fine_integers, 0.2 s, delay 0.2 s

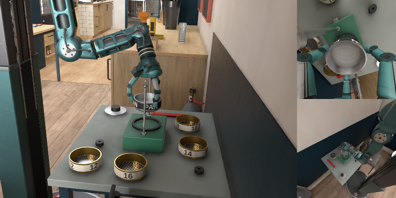R 404 -15 171, 0 0 -100, -54 84 0, 99, tips 0 -58 153, 49 28 152, -51 29 153. Base. Camera 471 -1029 561, -6 93 -36, 100 8 4
40418,-1528,17078,8877,-30097,-11,9851,0,-5756,15257,4913,2837,15248,-5055,2918,15267,0,0,0

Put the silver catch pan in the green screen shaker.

40337,-1575,16485,8889,-30109,-9,8360,0,-4122,15138,2718,1389,14947,-2857,1420,15014,-13,0,-4
